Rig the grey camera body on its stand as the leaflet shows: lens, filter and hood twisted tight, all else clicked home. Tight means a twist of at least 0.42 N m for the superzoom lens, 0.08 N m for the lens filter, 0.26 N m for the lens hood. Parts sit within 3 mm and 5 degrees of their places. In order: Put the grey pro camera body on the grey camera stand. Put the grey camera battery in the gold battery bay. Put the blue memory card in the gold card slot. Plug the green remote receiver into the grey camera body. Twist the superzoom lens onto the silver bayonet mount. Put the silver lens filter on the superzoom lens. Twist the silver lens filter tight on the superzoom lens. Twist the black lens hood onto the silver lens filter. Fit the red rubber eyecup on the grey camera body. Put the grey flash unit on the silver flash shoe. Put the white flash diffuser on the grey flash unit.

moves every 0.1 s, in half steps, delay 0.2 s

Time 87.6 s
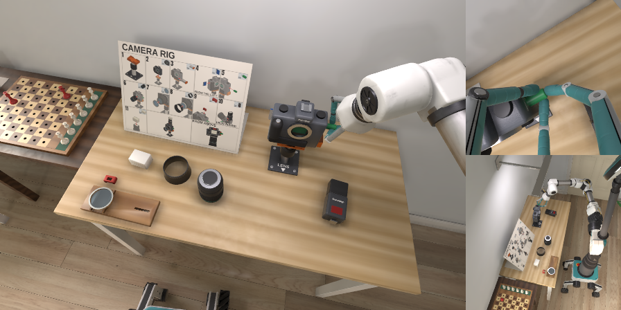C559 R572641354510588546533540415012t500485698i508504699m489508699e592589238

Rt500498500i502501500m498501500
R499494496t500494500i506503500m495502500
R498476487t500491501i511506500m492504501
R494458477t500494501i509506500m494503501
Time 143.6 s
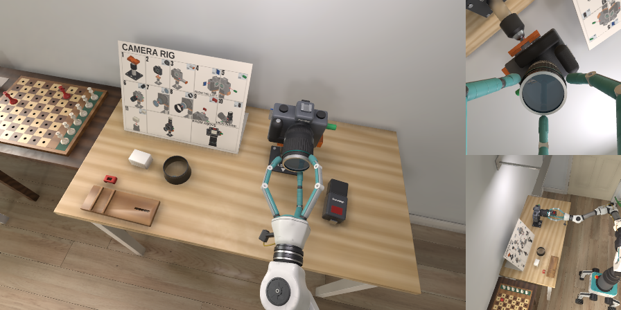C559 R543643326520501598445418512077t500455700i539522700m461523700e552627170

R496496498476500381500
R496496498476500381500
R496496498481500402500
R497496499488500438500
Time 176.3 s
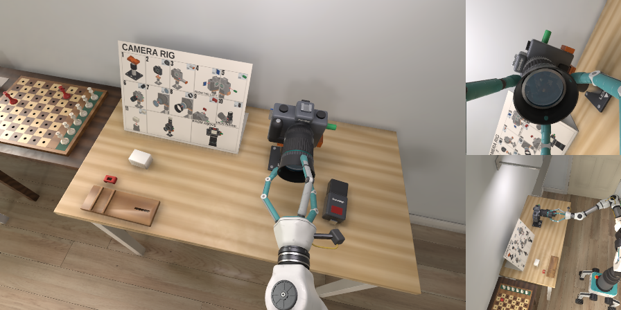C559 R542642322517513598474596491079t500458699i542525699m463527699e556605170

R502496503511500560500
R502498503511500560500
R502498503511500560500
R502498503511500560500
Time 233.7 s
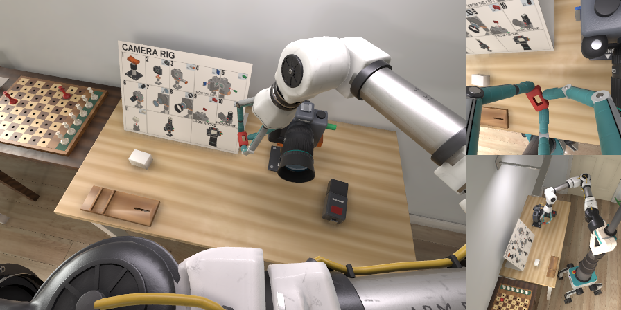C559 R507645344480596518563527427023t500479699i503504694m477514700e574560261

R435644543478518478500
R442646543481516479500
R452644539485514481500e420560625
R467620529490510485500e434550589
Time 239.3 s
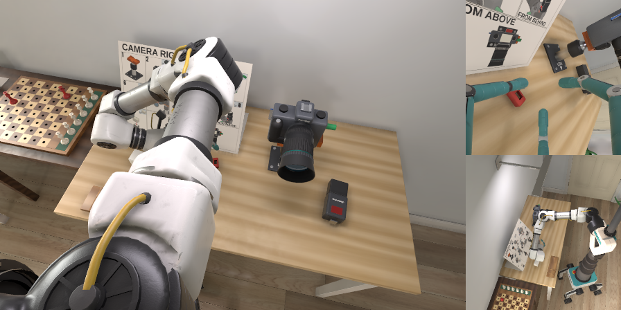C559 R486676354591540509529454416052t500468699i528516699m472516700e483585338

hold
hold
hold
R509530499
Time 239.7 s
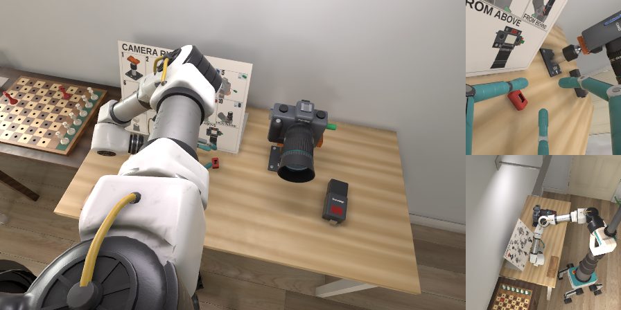C559 R486677355593536510528453416052t500468699i528516699m472516700e481587337

R517558501
R519568499
R513552498
R506528498
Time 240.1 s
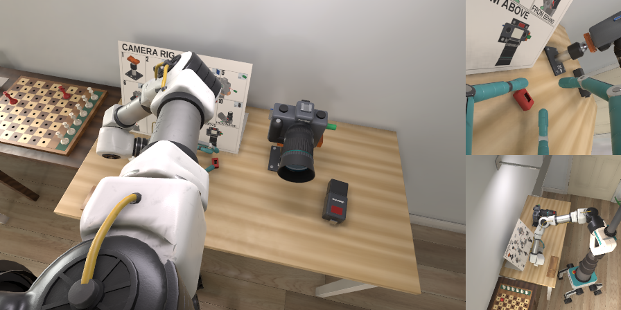C559 R489686355593536510527453416052t500468699i528516699m472516700e480592336

hold
hold
hold
Rt500502500i498499500m502498500
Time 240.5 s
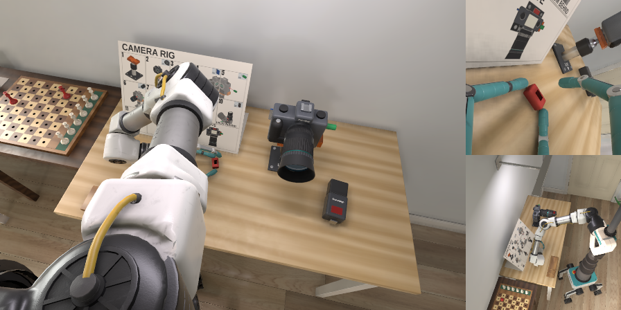C559 R489689355593536510528453416051t500468699i528516699m472516700e479595335

Rt500508500i493496500m507495500
Rt500511500i490494500m510494500
Rt500511500i490494500m511494500
Rt500498500i490494500m500500499
Rt500503499i498499499m504495498
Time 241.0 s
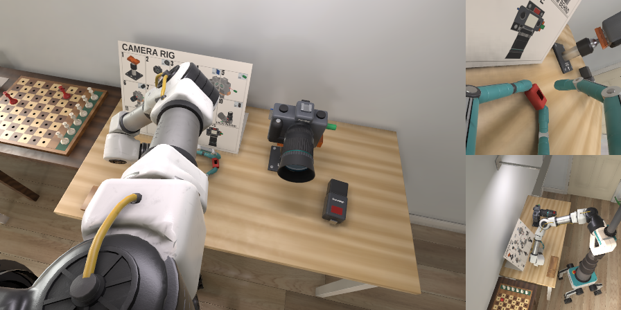C559 R489689355593537510528453416035t500475700i518511699m478515701e480595335

Rt500510497i493496497m512489495
Rt500518495i487493494m519487494
R499494498t500519494i485491493m522484492
R499478498t500519495i489494496m519481492
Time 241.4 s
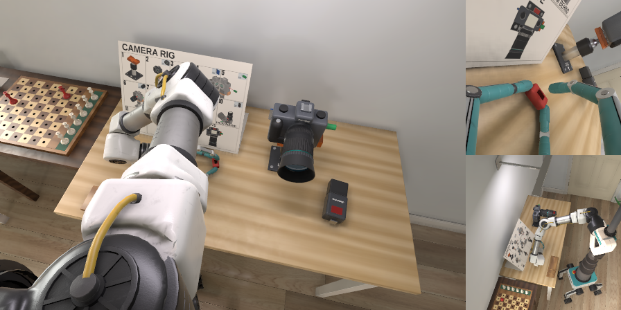C559 R489689355593537510528453416026t500476699i509505696m481516699e480595335

R499460498t500517495i496498499m515477492
R501454497m514475492
R499462498
R499476496i497499499m513474492
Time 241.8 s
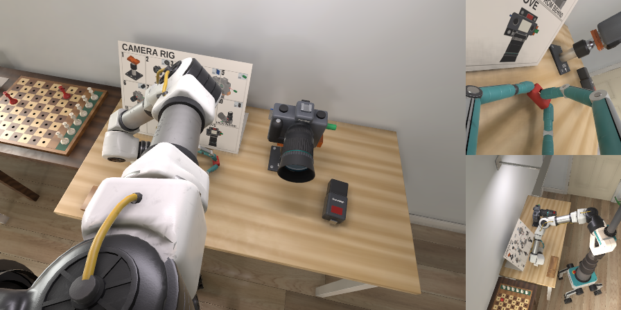C559 R489683355592537510528453416019t500478699i502501693m484518699e481591336

R499488498
Ri497500499m513473492
hold
hold
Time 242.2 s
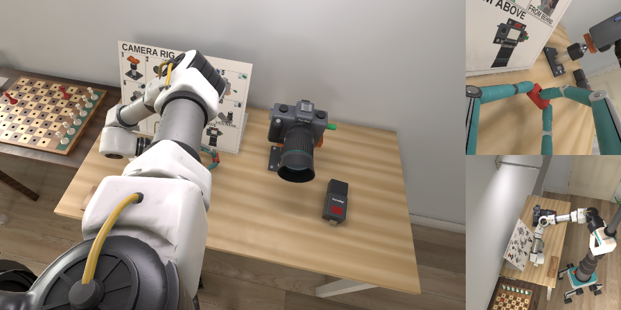C559 R490682355592537510528453416019t500477699i501501693m483516700e482589337

R500448522485494517500i499501499m514473491
R505398547466490535500
R519360562454486550500
R535362556450482555500i499498499m516475491
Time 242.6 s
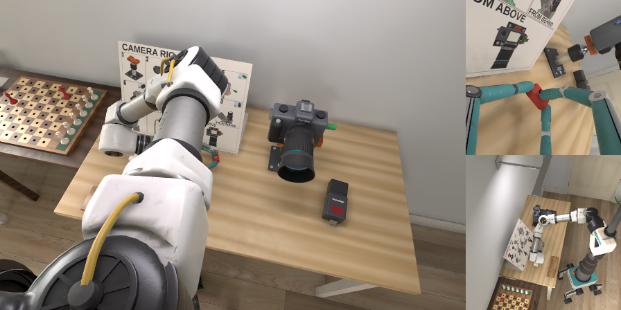C559 R489675358589545510534449421020t500477699i500501693m481515700e489581338

R549368552451480557500
R560374547453476555500
R571380542454474554500i500500501m516474491
R580386538454470554500
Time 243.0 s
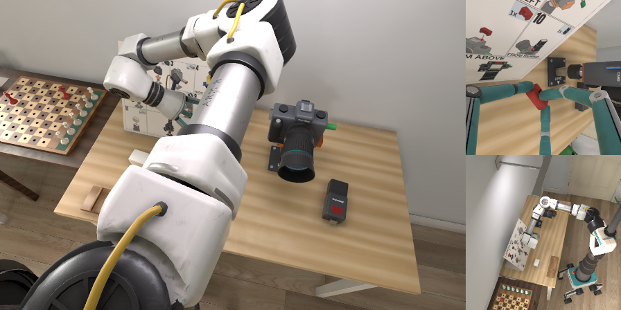C559 R497652368565576500564445445019t500477699i500500692m480515700e517559332

R592392533457466555500
R601398529459464554500i499499499m516475491
R613406521462462554500
R623414515464460555500i499500500m516474491
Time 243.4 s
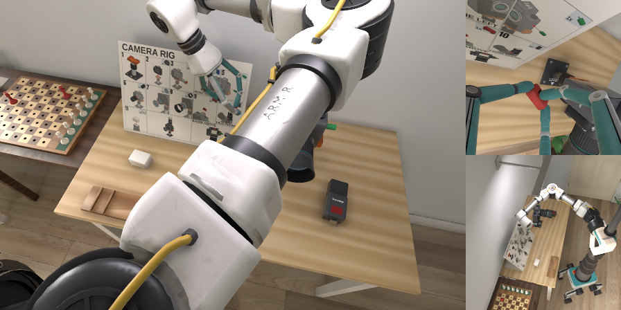C559 R509637373541591490585458469019t500477699i500501693m480515700e540552318

R637422507467458555500
R647432501469458554500
R656446490472458552500e524504475
R652462483476462547500e507502493
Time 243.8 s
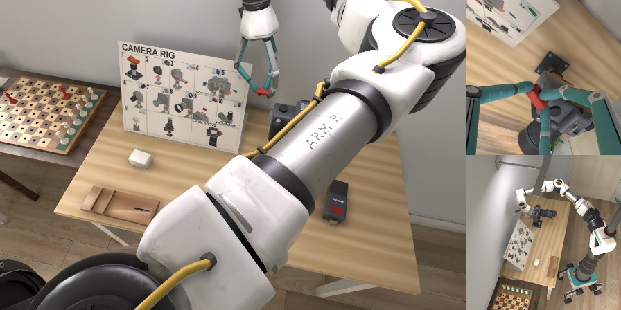C559 R534623374510596475599490501020t500477699i499501693m480515700e551553307

R615492481483472533500
R568518483492482517500
R525524491
hold
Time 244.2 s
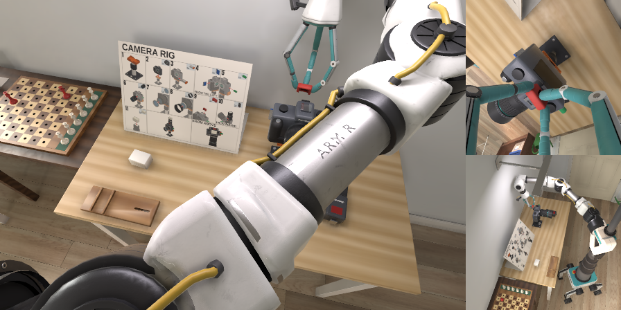C559 R552622371495594467598511516020t500477699i499501693m480515700e553553305

hold
hold
hold
hold
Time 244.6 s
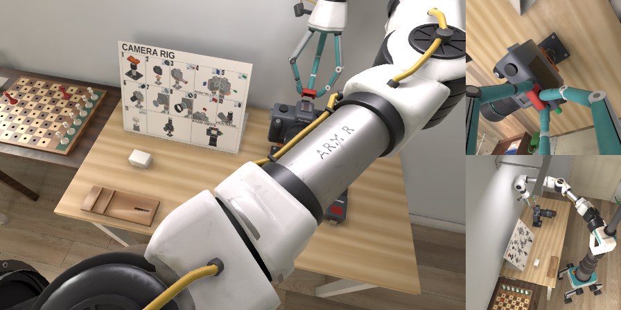C559 R552623371496594467598510517020t500477699i499501693m480515700e553554305

hold
R497498495
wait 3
R501498497501498509500
R503500498501494516500
R507502496503492522500
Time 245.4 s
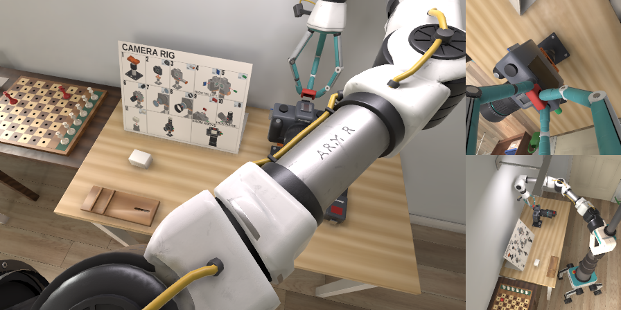C559 R552623371495594467598511517020t500477699i499501693m480515700e553554304

R507504496504490524500
R507504496507490524500
R506504498506492523500t500517496i499500499m517474491
R506502498505494518500
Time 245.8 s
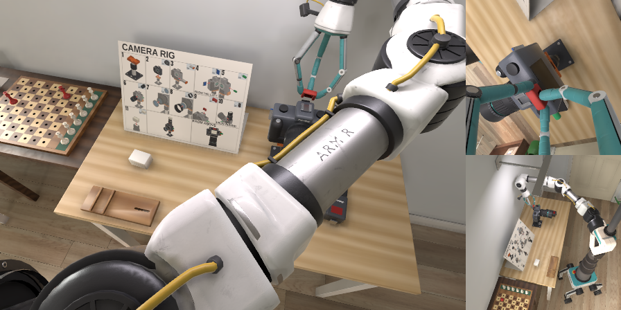C559 R553625371484593468594524523020t500477699i499501693m480515700e554556304

R503502498502496513500i499499499m518476491
R499506496501496509500
R498510494
R498512494
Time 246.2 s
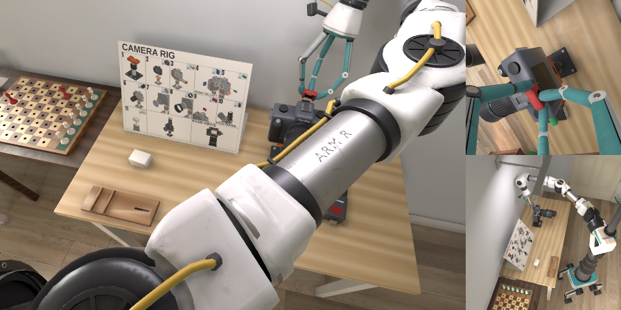C559 R553625372476592469591533527021t500476700i499500692m479513700e554557305

R498512494i500500501m517478492
R497510495
R494508494t500520494i499500500m515479493
R494506494501500497500
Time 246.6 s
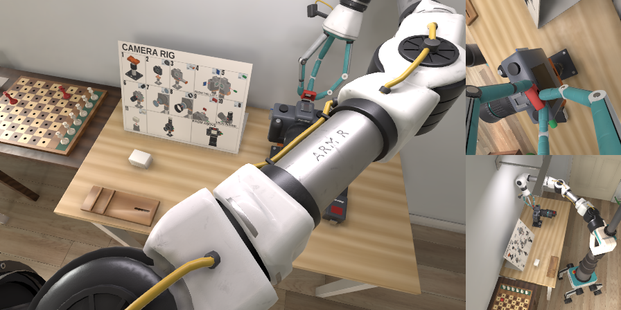C559 R553626372476592469590533527020t500475700i500500693m480512699e553558305

R491506494500500493500
R489506495499502484500i498499498m515479494
R486506497496502476500
R485508496496502472500
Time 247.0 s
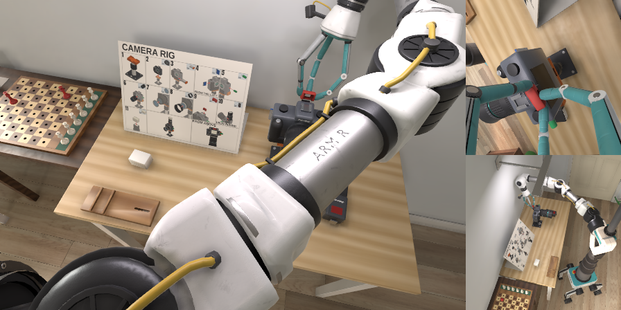C559 R553626372479593468592530527020t500475700i500500693m480513698e553557305

R485508496496500472500
R489510495498500479500
R493512493i497497498
R496512491499502496500
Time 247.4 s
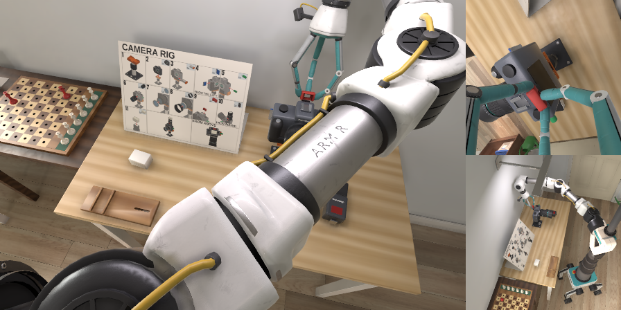C559 R552627372494594466595516526021t500477699i501502693m480515699e552556306

R498512489i495496498m517476493
hold
R498510489
Rt501516496i493496497m516476493
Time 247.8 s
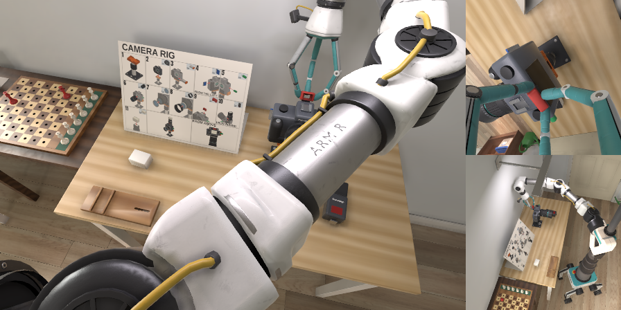C559 R552628372495594465595515526021t500478698i501502693m480516699e552556307

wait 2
R499502491
R499496491
R498490494t501516496i493495496
R498486494
R498486494
R498488494
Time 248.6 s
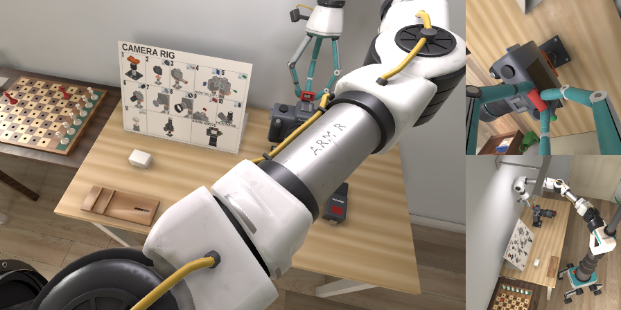C559 R552627372495594465595515526020t500477699i499501692m479515700e552556307

R498490497t501516496i497498498m520478492
hold
hold
hold
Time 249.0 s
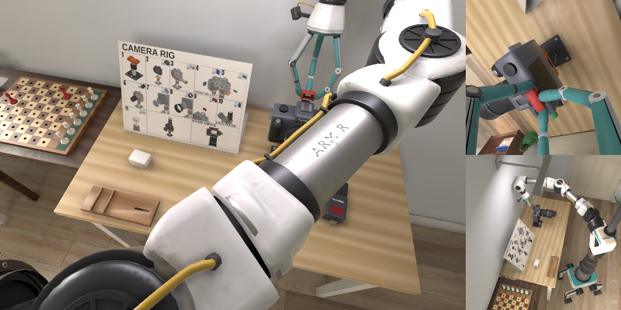C559 R552625372495594465596514526021t500477699i498500692m478513700e552555306

hold
R500496493508498502500
R502494492516498506500
R503494491522498507500
R503492491523498509500m520480492
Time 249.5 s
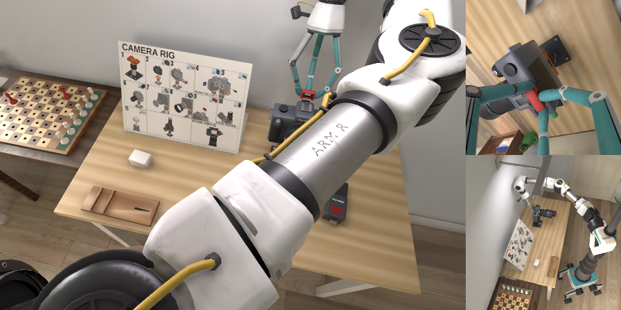C559 R552625372494595469595514527021t500477699i498500692m478513700e554555304

R502494492523498509500
R502494492523498509500
R503494491523500509500
R503494491523500509500
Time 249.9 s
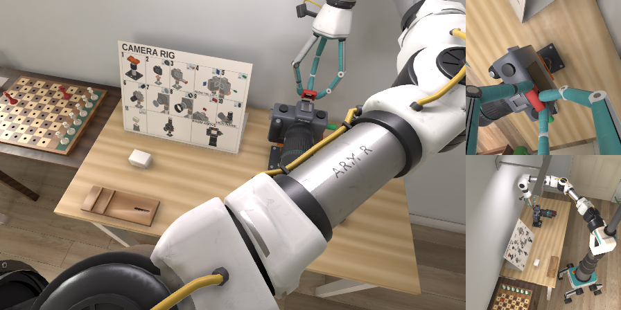C559 R553625372491598480594515530021t500477699i498500692m478514700e561557294

R503496493520500508500
R501496494516498506500
hold
hold
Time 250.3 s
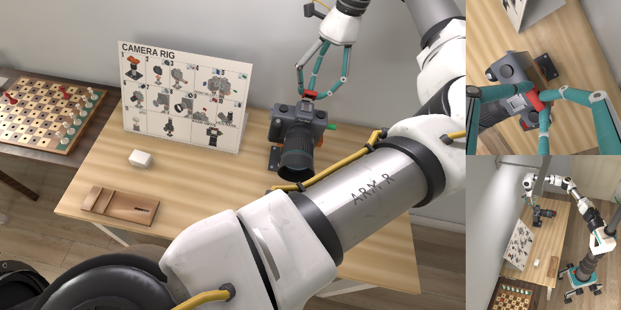C559 R553624372486599494593516532021t500477699i498500692m478514700e565560286

hold
R497502495503502501500
R497506495
R497508495503502501500
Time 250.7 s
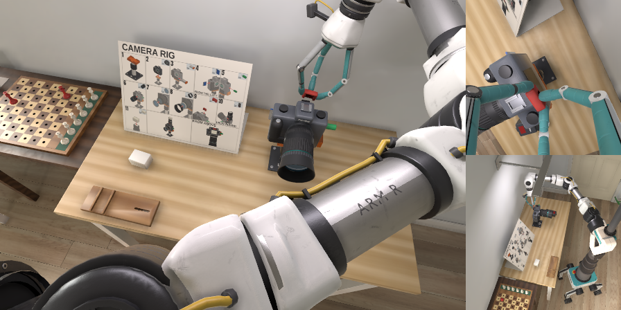C559 R553624372485599496593515533021t500477699i498500692m478514700e566560285

R498506497m521480492
hold
hold
hold
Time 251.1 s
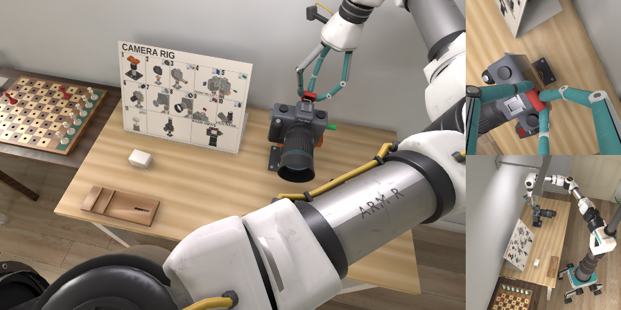C559 R553626372485599497593515532021t500477699i499500692m479514700e567560284

R495496496
R493496497
R492496498
R492498498
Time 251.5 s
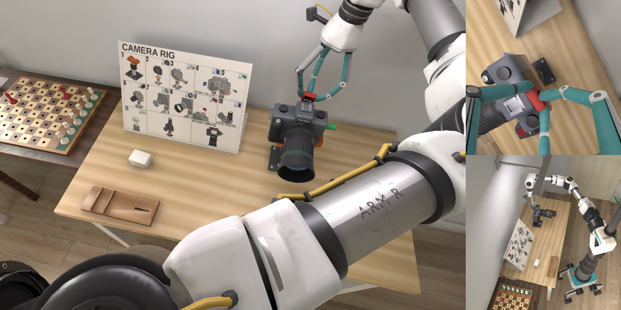C559 R553626372485599497593515532020t500477699i499500692m479514700e567560284

hold
hold
hold
R498496497501500497500
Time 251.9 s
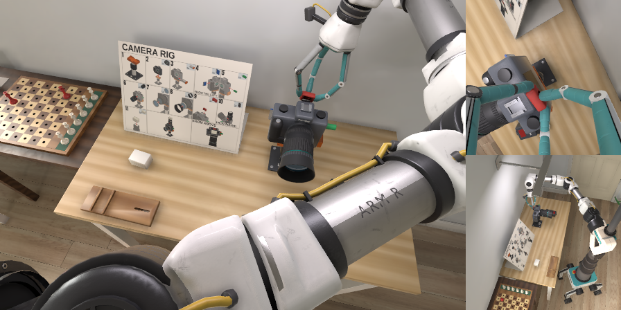C559 R552626372485599497593515532020t500477699i499501692m479515700e566560284

R497496495499500496500
R495498496499500491500
R492498496498500487500
R493498497497500485500
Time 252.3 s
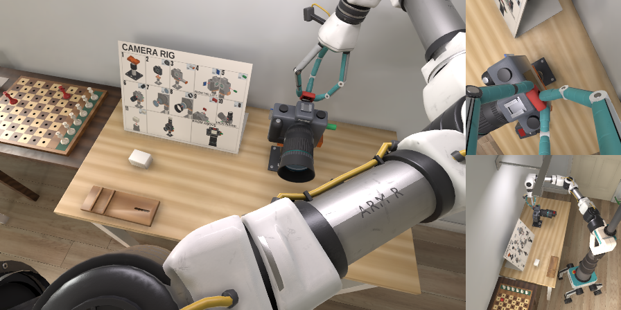C559 R552627372488599497594512532020t500477699i499501692m480515700e566560284

R493498497496502483500
R492498498496500483500
R492498498498500482500
R493500497
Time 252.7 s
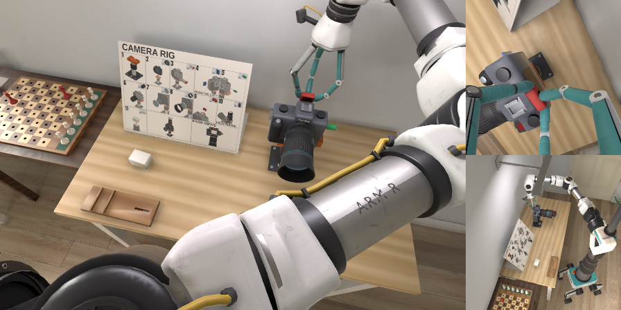C559 R552627372497600495595505531020t500477699i499501692m480515700e565559286

hold
hold
Ri495498498m519478492
hold
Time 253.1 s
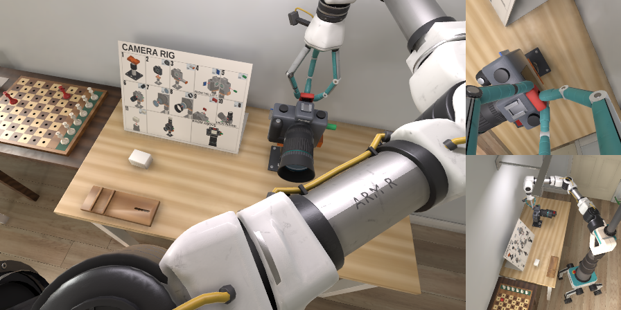C559 R552627372502600494595500532020t500477699i499501692m480515700e565559287

hold
R499502496502504499500
R498508494503506498500
R498512494
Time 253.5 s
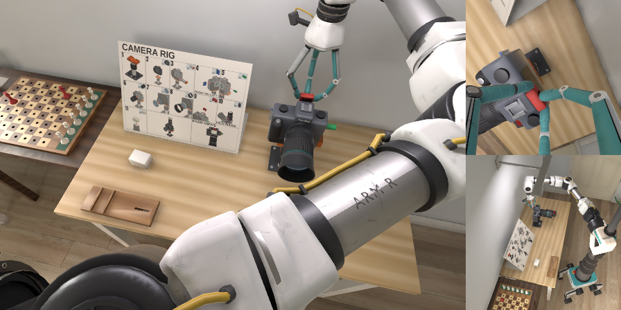C559 R552628372502600495595500531020t500477699i499501692m479515700e565559287

R498512497
R498512497
R498512497
R498508497
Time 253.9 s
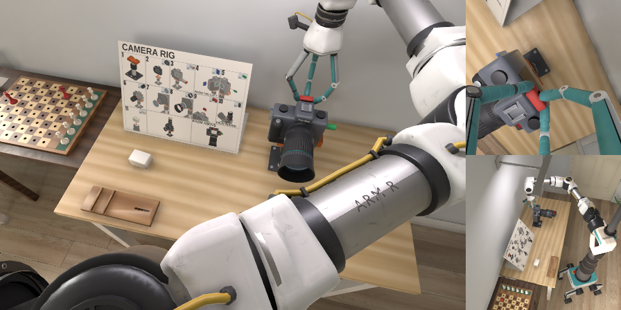C559 R552630372503600495596499529020t500477699i499501692m479515700e565560286

R498506497
hold
hold
R501514497
R499518496
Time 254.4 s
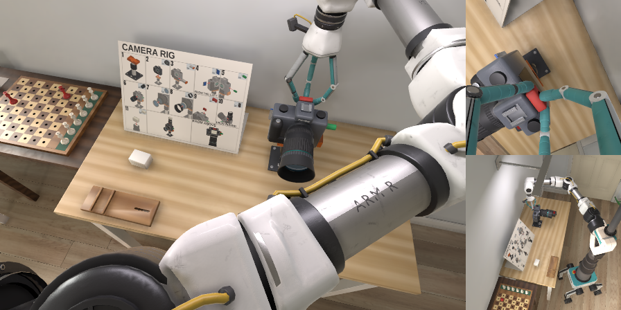C559 R552631372502600495596499529020t500477699i499501692m479515700e565560286

R499520496t501515496m519478491
hold
R501516497t500517495i500498500m523483491
hold
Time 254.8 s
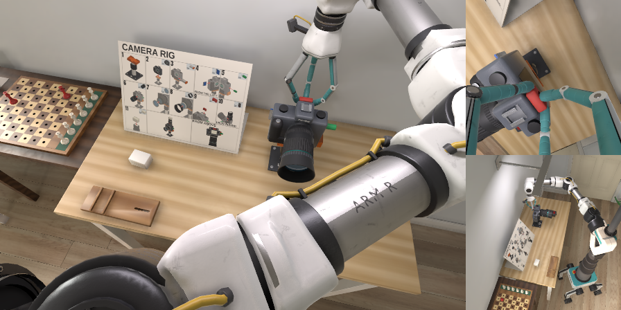C559 R552631371502600496596499529020t500478699i499501692m479515700e565560287

hold
R502504499t500512497i499498500m517486495
R502496499t500504500i499499500m506495499
R502496499t500499500i500500499m499500500
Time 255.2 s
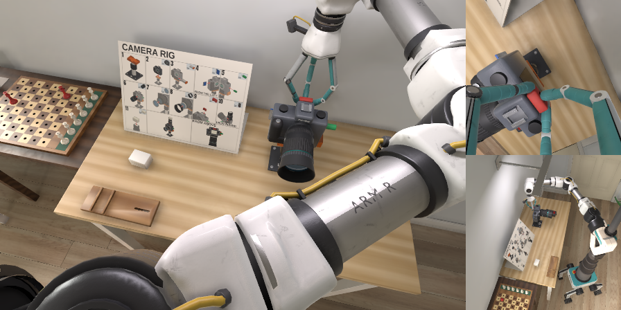C559 R551631371502600495596499529020t500479698i500502693m480517699e565560287

Rt500499500m499500500
Rt500499500i502501500m499501500
R499494496t500499500i503502501m498501500
R499472496t500495500i509505502m495502500
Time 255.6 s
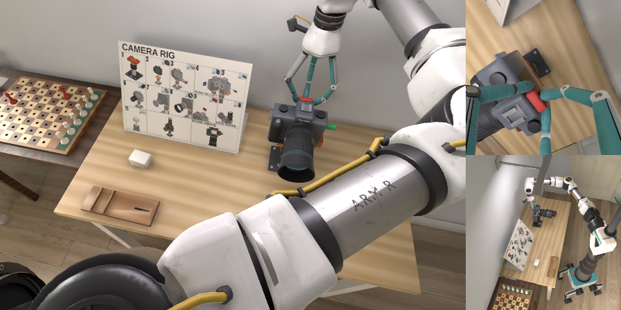C559 R552631372502600495596499529023t500476699i500502692m478517700e565560286

R498450497t500490500i520511505m493501500
R498444497t500489500i521511505m495499499
R496454498t500496500i516508504m498498499
R498474497t500502501i508504502m500498500
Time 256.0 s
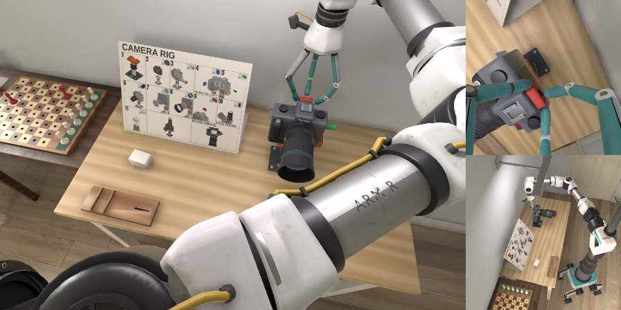C559 R552626372502600496596499529043t500468699i515510696m473519700e565559286

hold
R498494497i502501501
hold
hold
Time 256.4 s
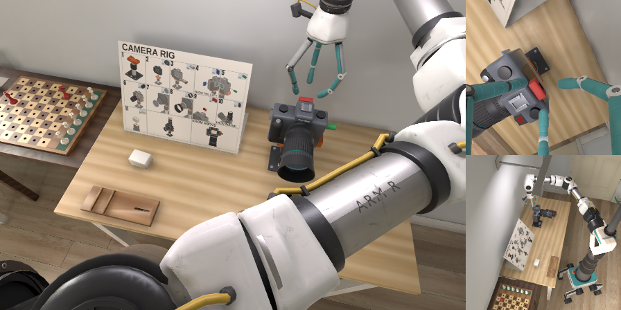C559 R552622371503600495596499529052t500468700i527516699m472517700e565559287

R510460486509520511500t500497500i503501500m498501500
R523426473518538524500t500492500i508504500m493504500
R536412460522554533500t500487500i512507500m489506500
R539424455520558537500t500488500i511506500m489506500
R538446460514560536500
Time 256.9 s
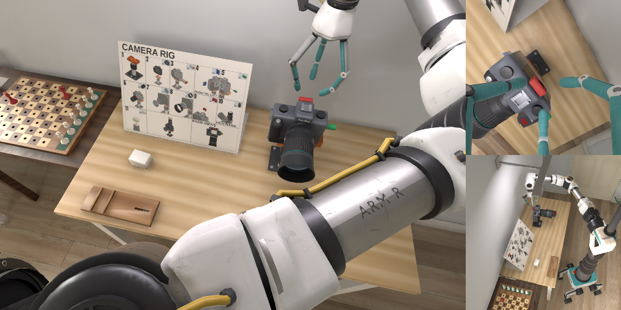C559 R554613369492600504599508512067t500460700i535520700m466520700e569561278

R538460463510562537500
R538472460503562537500
R539484457497562535500e508540451
R537498458490562535500
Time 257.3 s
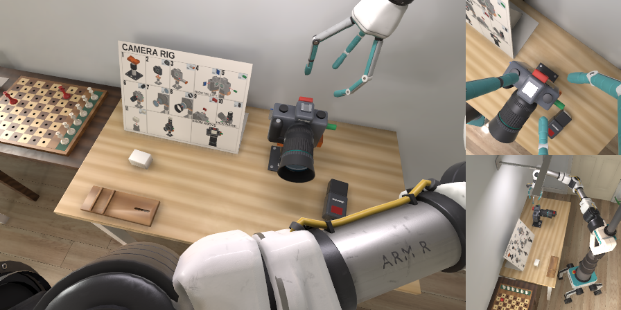C559 R559606364476596516595526482082t500452700i541523699m459524700e573565266

R538510460483562533500
R538524460478562529500
R540534459472562523500
R538546460467560519500
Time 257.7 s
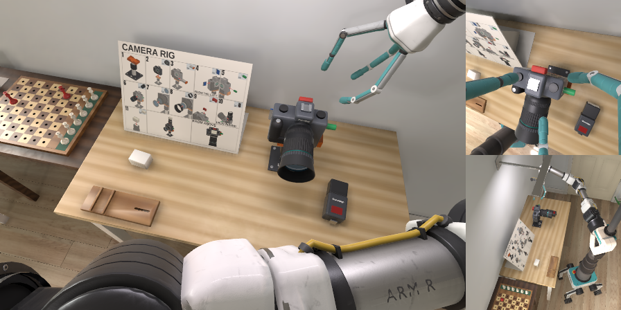C559 R566606357463590522570542443082t500452700i541523699m459524700e574571258

R538556460462560516500e501508494
R535570462458558509500
R536578464456556503500
R533588463453554495500
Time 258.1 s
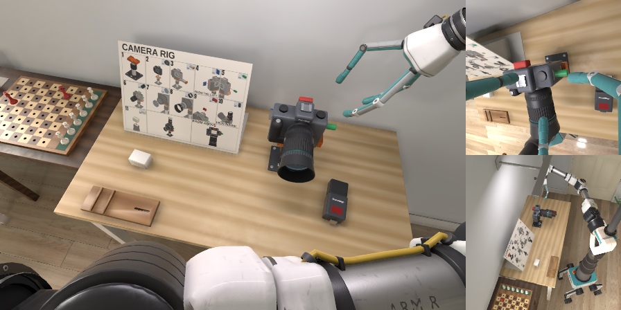C559 R573616350461591517540533414082t500452700i541523699m459524700e574573255

R533596466453552491500
R529606468451550484500
R529616471451550480500
R526624471451546473500
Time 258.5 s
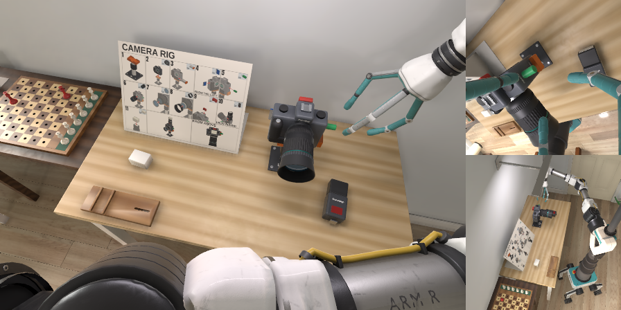C559 R579630344466594504514509401082t500452700i541523699m459524700e574571257

R526632473453544469500
R522640476458538466500
R518640476463534467500
R512616478475522473500
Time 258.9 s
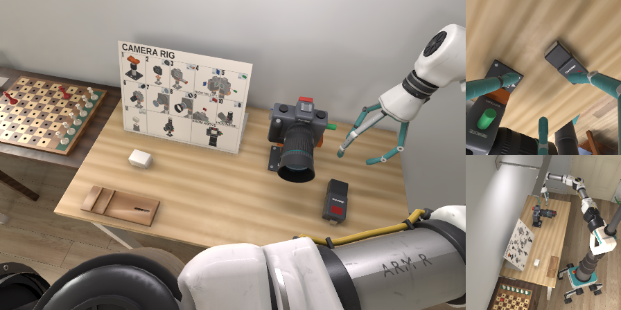C559 R585653338479596483486479403082t500452700i541523699m459524700e572567267

R506584479487512484500
R500544486496506493500
hold
hold
